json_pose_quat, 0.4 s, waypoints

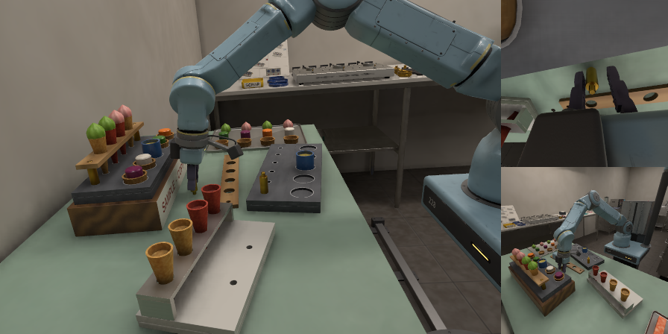R 702 -31 891, 15 1 -99, 4 -100 0, 30. Base. Camera 531 637 1186, 6 -93 -37, -100 -3 -8
{"arm": {"position": [0.702, -0.031, 0.891], "rotation": [0.004, -0.997, -0.020, -0.077], "gripper": 0.030}, "base": [0.000, 0.000, 0.000]}

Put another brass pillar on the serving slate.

{"arm": {"rotation": [0.004, -0.997, -0.020, -0.078], "gripper": 0.012}}
